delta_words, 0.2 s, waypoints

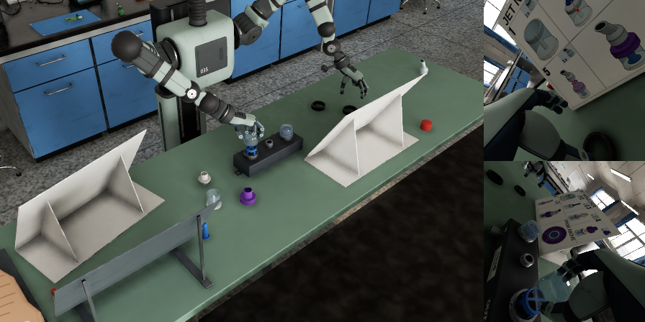R 31 965 1339, 25 97 1, 96 -26 6, 39, tips 12 12 104, 20 64 105, 5 64 105, -8 36 47. L 434 998 1673, 6 100 -5, -89 8 46, 70, tips 12 2 105, 20 -81 105, 5 -81 105, -8 -34 55. Base. Camera 1097, 0 62 78, 100 0 0

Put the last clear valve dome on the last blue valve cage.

R right 0 close 15t502514498i499493499m500493498r500500500 L right 8 down 21 away 14 tipaway 2 ccw 6 tipleft 3t500499500i500500500m500501500r500500500 B500500500
